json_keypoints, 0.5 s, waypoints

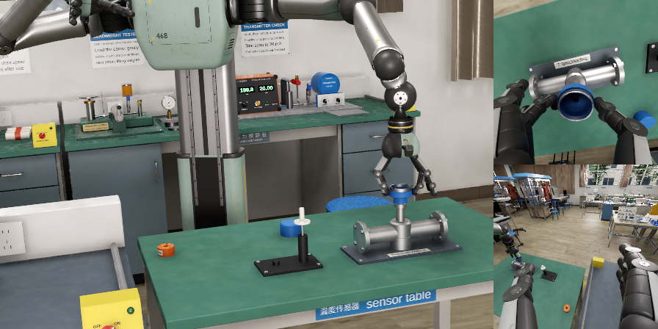R 508 -77 1427, 68 67 -29, 71 -70 7, 126, tips 0 -75 145, 23 74 147, 0 74 147, -23 74 147. L 467 658 960, 0 0 -100, 17 -98 0, 54, tips 0 36 145, 23 -78 145, 0 -36 147, -23 -78 145. Base. Camera 2204 686 1437, -95 -23 -23, -22 97 -5
{"right": {"points": [425.8, -157.5, 1462.0, 455.5, -26.1, 1422.2, 559.8, -127.9, 1432.1], "thumb": [0.0, -75.3, 145.1], "index": [23.0, 73.6, 146.7], "middle": [0.0, 73.6, 146.7], "ring": [-23.0, 73.6, 146.7]}, "left": {"points": [467.4, 658.5, 1080.1, 473.7, 621.3, 960.3, 460.7, 694.6, 960.0], "thumb": [0.0, 36.2, 145.1], "index": [23.0, -77.8, 144.7], "middle": [0.0, -35.9, 147.2], "ring": [-23.0, -78.0, 145.2]}, "base": [0.0, 0.0, 0.000]}

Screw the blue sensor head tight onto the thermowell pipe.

{"right": {"points": [425.8, -157.3, 1461.8, 455.5, -25.9, 1422.1, 559.9, -127.7, 1432.1]}, "left": {"points": [466.6, 658.1, 1095.7, 501.8, 638.1, 975.7, 430.3, 677.3, 975.8], "thumb": [0.0, 38.5, 145.1], "index": [23.0, -80.8, 143.7], "middle": [0.0, -40.3, 147.0], "ring": [-23.0, -81.0, 144.2]}}
